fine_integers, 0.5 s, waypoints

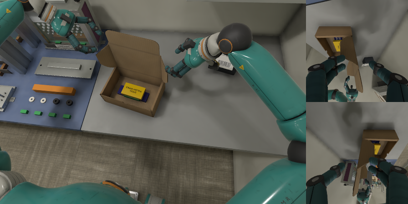R 592 -101 1001, 25 60 -76, -97 16 -19, 56, tips 0 -37 145, 12 36 146, -12 35 147. L 626 208 1004, 11 -65 -75, 98 -7 20, 56, tips 0 37 145, 12 -36 147, -12 -35 147. Base. Camera 208 -162 1505, 39 17 -90, 24 -97 -8
59173,-10094,100102,-16571,18339,3965,5564,0,-3708,14528,1152,3618,14619,-1151,3512,14686,62559,20810,100375,18759,16282,-4883,5563,0,3728,14546,1152,-3577,14678,-1152,-3513,14677,0,0,0

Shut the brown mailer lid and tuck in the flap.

60102,-10373,97790,-17993,15282,4639,5565,0,-3738,14535,1151,3680,14632,-1151,3497,14695,63566,20844,98085,19959,12996,-5640,5547,0,3730,14569,1151,-3585,14674,-1151,-3547,14681,-2,1,0
